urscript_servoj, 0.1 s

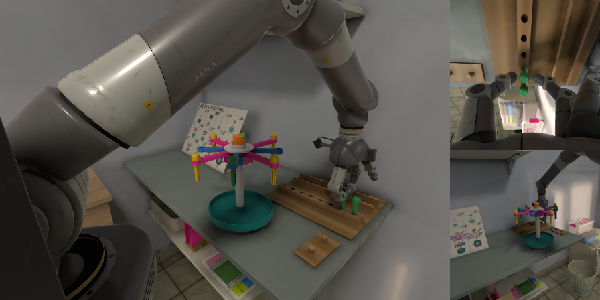R joints 70 50 15 74 -31 63 -12, 389 -601 86, 3 -5 -100, 53 -84 6, 31, tips 0 -29 176, 30 122 160, 0 26 178, -30 125 157. Torso joints 696. Base. Camera -177 -198 444, 94 -9 -33, -11 -99 -4
servoj([1.2260, 0.8716, 0.2581, 1.2987, -0.5421, 1.1007, -0.2124])
rq_move(203)
set_thumb([0.000, -0.029, 0.176])
set_index([0.030, 0.122, 0.160])
set_middle([0.000, 0.026, 0.178])
set_ring([-0.030, 0.125, 0.157])
set_torso([0.696])
set_base([0.000, 0.000, 0.0000])

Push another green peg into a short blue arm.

rq_move(214)
set_thumb([0.000, -0.025, 0.176])
set_index([0.030, 0.125, 0.157])
set_middle([0.000, 0.022, 0.178])
set_ring([-0.030, 0.124, 0.157])
set_base([0.000, 0.000, -0.0003])
